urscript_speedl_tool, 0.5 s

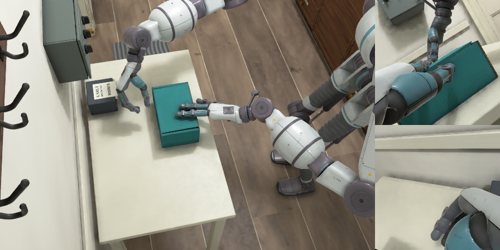R -162 1227 855, 48 72 -50, -86 31 -39, 22, tips 21 36 153, 30 79 155, 6 79 154. L 83 1309 827, -50 87 3, 87 50 2, 59, tips 88 -108 106, 46 -180 116, 8 -194 121. Base. Camera 1331, 1 85 53, 100 -1 0

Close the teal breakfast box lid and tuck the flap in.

speedl(in_tool([-0.021, 0.000, -0.035, -0.51, -0.14, -0.28]), a=5) # right
rq_move(208) # right
set_thumb([0.000, 0.000, 0.000]) # right
set_index([0.000, 0.000, 0.000]) # right
set_middle([0.000, 0.000, 0.000]) # right
speedl(in_tool([-0.016, -0.042, -0.066, -0.09, 0.06, 0.08]), a=5) # left
rq_move(132) # left
set_thumb([0.000, 0.000, 0.000]) # left
set_index([0.002, 0.000, 0.000]) # left
set_middle([0.000, 0.000, 0.000]) # left
set_base([0.000, 0.000, 0.000])
